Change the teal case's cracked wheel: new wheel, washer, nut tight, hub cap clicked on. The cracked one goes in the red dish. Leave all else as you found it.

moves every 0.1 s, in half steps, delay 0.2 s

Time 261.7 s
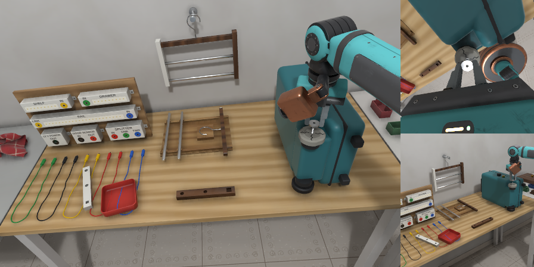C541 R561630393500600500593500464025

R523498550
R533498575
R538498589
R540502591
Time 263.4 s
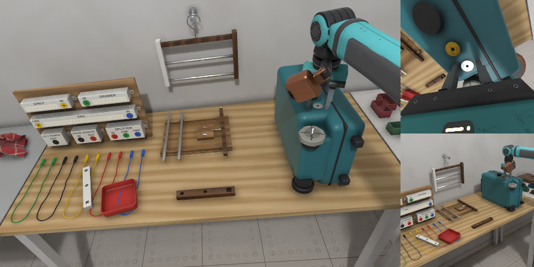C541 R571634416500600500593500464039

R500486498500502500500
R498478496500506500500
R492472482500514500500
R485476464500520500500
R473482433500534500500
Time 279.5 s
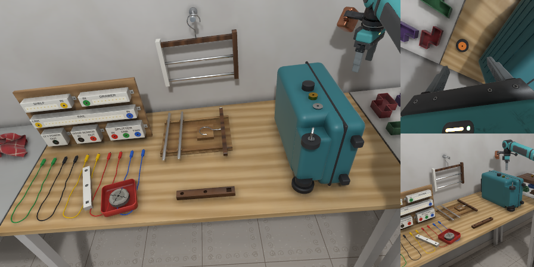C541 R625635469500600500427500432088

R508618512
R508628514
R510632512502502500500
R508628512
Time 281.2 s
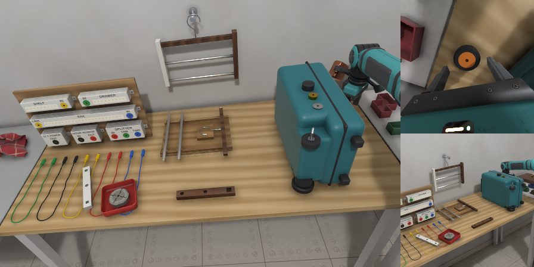C541 R628688475500600500426500433088

R500542496
R500538498
R500528498
hold
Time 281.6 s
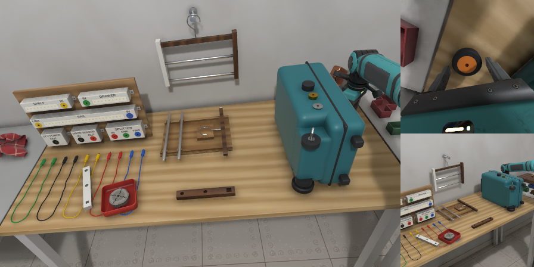C541 R629695475500600500426500433082

hold
R498498498
R498498498500500500460
R498498498500500500460
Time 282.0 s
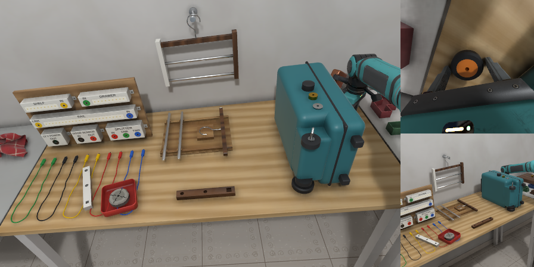C541 R629698475500600500426500433082

R500496498500500500460
R500496498500500498490
R500494498500500498490
R498488498500500500490
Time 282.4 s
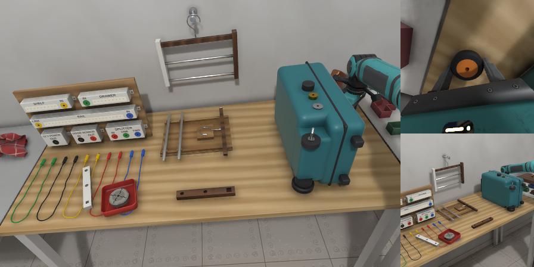C541 R629698475500600500426500433069

R498482498
R500478498
R500478498
hold
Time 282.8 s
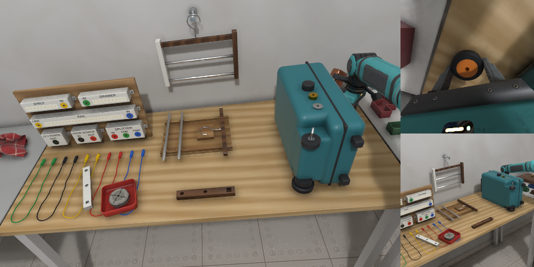C541 R629696475500600500426500433069

R498490496
hold
hold
R500484498
R500470496
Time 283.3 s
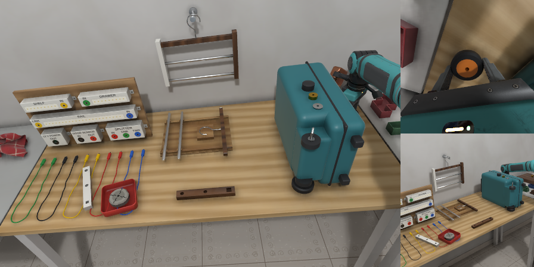C541 R629694475500600500426500433069

R498442488500504500500
R494418478502508500500
R491394460502512500500
R487382446500514500500
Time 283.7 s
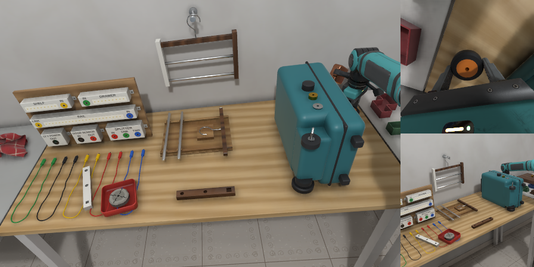C541 R629690474500600500426499433069

R485376432
R481378426500502500500
R479378424500490500500
R475378424500478500500
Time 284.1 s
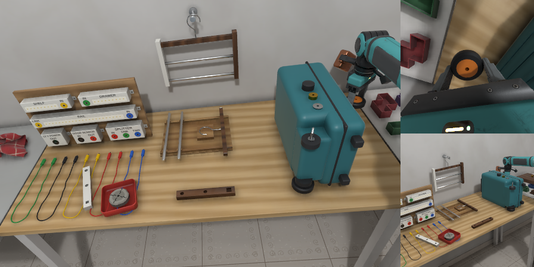C541 R627671466500600500421500439069

R471382421498466500500
R465384419500454500500
R460390415500444500500
R452394413500438500500
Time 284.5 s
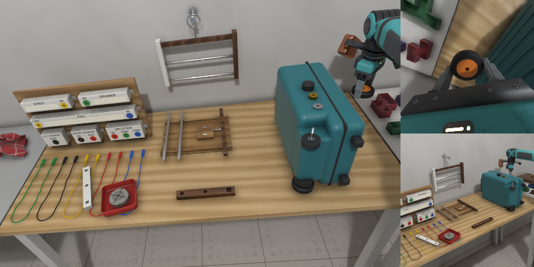C541 R623650453500600500428500430069

R440406411500432500500
R430416409500428500500
R418434404498426500500
R406450402498426500500
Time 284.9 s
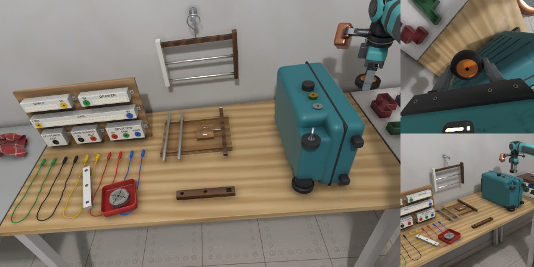C541 R615632438500600501458500409069

R398470404498430500500
R392482406500434502500
R390494410500438502500
R388502412500442502500
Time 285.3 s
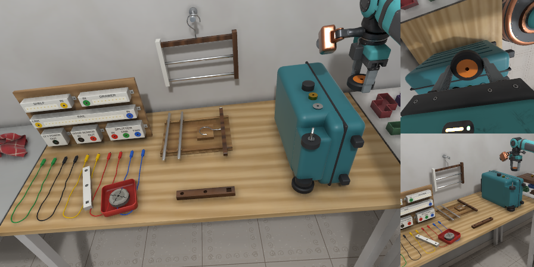C541 R599622421501600500503500400069

R386510412498444500500
R386512414498448500500
R388516416498452502500
R393516422500456502500
